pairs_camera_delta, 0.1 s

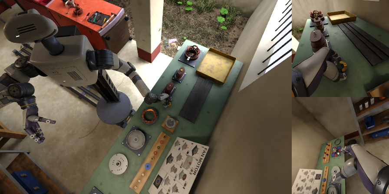R -484 167 646, 79 58 19, -60 80 5, 96, tips 15 -12 123, 21 106 124, 4 106 125, -13 107 122, -28 104 102. L 192 56 1124, 47 62 63, -58 76 -31, 32, tips 15 -14 124, 15 -79 125, 6 -44 75, -10 -40 66, -22 -39 60. Base. Camera 1082, -5 -38 -92

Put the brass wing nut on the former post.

R: position x=+1 y=+0 z=+0 | L: position x=+0 y=+1 z=+1 rotation rx=-0.1 ry=-0.1 rz=+0.1 grip=-7 thumb thumb_x=+0 thumb_y=-5 thumb_z=+0 index index_x=+0 index_y=+5 index_z=+0 middle middle_x=+0 middle_y=+0 middle_z=+0 ring ring_x=-1 ring_y=+0 ring_z=+0 little little_x=+0 little_y=+0 little_z=+0 | base forward=+0 left=+0 turn_left=+0.0
